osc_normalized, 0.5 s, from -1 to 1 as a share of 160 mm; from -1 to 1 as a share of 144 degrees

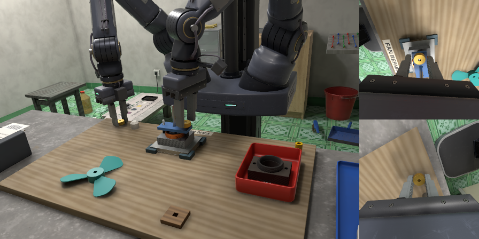R 385 -241 34, 0 0 -100, -94 33 0, 25. L 457 32 101, 0 -8 -100, 98 -21 2, 35. Base. Camera 1042 335 386, -80 -44 -40, -44 89 -9

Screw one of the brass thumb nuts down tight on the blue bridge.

[0.000, 0.000, 0.000, 0.000, 0.000, 0.000, 0.76, 0.001, 0.038, 0.032, -0.001, 0.035, 0.442, 0.35, 0.000, 0.000, 0.000]
